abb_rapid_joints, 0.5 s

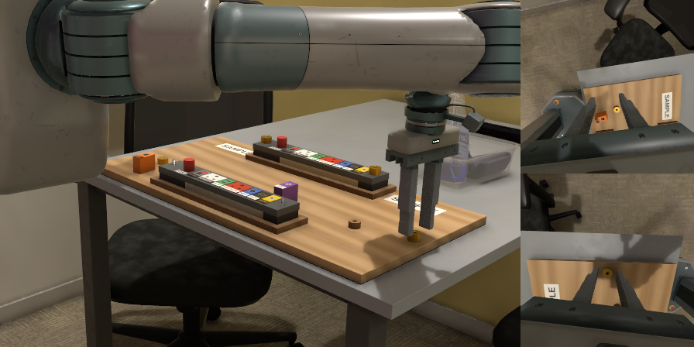R joints 93 43 -106 100 -91 76 -33, 615 -255 47, 0 0 -100, -100 0 0, 42. L joints 95 80 -88 122 94 -96 -42, 450 460 165, 0 0 -100, 99 11 0, 56. Torso joints 615. Camera -299 -988 497, 59 75 -30, 79 -61 2
T_ROB_R: MoveAbsJ [93.2,43.3,-106.0,100.2,-90.5,75.9,-33.3], vmax, fine, tool0;
T_ROB_R: g_MoveTo 41.8;
T_ROB_L: MoveAbsJ [95.0,80.2,-87.9,121.5,94.2,-95.6,-42.0], vmax, fine, tool0;
T_ROB_L: g_MoveTo 55.6;
Set_torso [615.1];

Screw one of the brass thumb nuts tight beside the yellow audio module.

T_ROB_R: MoveAbsJ [91.9,43.0,-106.1,99.7,-91.1,74.8,-33.8], vmax, fine, tool0;
